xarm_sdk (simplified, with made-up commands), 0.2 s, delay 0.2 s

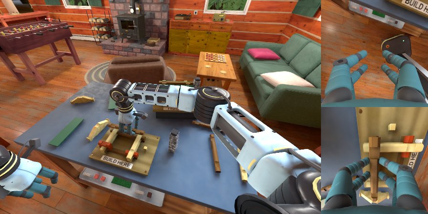R 538 -51 82, 0 1 -100, -78 62 1, 16, tips 19 -16 130, 19 16 131, -19 16 130, -19 -16 130. L 381 245 139, 0 0 -100, -37 -93 0, 31, tips 18 24 131, 19 -23 131, -19 -24 131, -19 24 131. Base. Head -23 42. Camera 131 -31 571, 68 -29 -67, -39 -92 0
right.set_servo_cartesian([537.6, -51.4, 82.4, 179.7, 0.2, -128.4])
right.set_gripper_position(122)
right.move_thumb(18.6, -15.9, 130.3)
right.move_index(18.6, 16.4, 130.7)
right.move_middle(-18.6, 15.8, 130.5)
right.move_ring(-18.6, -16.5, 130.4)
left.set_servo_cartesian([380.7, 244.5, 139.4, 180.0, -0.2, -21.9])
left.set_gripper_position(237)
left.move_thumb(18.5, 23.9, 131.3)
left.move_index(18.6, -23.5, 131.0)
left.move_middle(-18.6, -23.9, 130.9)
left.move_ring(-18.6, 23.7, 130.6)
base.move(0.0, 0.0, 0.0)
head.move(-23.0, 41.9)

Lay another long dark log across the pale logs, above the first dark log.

right.set_servo_cartesian([537.2, -52.2, 62.0, 179.5, 0.5, -128.1])
right.set_gripper_position(11)
right.move_thumb(18.6, -5.9, 126.4)
right.move_index(18.6, -0.2, 123.7)
right.move_middle(-18.6, 1.2, 124.7)
right.move_ring(-18.6, -2.0, 124.2)
left.set_servo_cartesian([380.9, 244.4, 139.4, 180.0, -0.2, -21.9])
left.set_gripper_position(239)
left.move_thumb(18.5, 24.0, 130.9)
left.move_index(18.6, -23.8, 130.6)
left.move_middle(-18.6, -23.6, 130.8)
left.move_ring(-18.6, 24.6, 130.6)
base.move(0.1, -0.2, 0.0)
